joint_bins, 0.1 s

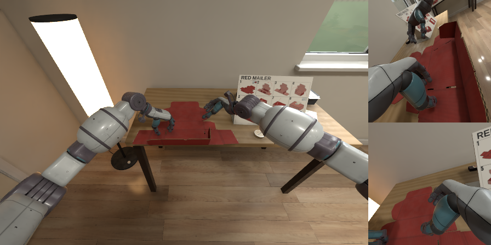R joints 78 47 -60 95 53 -39 80, 854 -127 899, 13 73 -67, 96 -25 -9, 69, tips 21 13 153, 30 102 155, 6 102 155. L joints 68 32 -40 90 66 -73 -27, 775 114 824, -3 1 -100, -48 88 2, 46, tips 21 -25 153, 30 -91 155, 6 -92 154. Torso joints 450. Base. Head 0 43. Camera 215 0 1411, 73 0 -68, 0 -100 0

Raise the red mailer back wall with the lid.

132 120 129 115 128 125 135 147 128 128 128 128 128 128 128 128 128 125 132 130 131 122 131 141 98 128 128 128 128 128 128 128 128 128 128 128 128 128 128 128
